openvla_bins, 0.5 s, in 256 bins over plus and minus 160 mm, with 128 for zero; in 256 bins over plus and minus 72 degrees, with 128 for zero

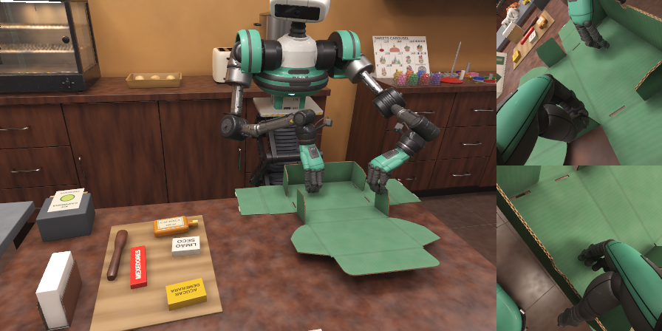R 211 47 1156, -18 70 69, 46 68 -57, 89, tips 15 -7 124, 21 98 126, 4 96 125, -13 94 122, -28 96 107. L 407 70 1031, -1 92 39, 99 -4 11, 0, tips 15 -39 124, 20 -51 125, 4 -51 125, -13 -51 121, -28 -50 109. Base. Camera 1331, 2 -90 -44

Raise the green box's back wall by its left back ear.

128 128 128 128 128 128 193 128 129 128 129 127 128 128 128 128 128 128 128 128 128 128 124 127 162 102 129 124 0 128 128 128 128 128 128 128 128 128 128 128 128 128 128 128 128 128 128
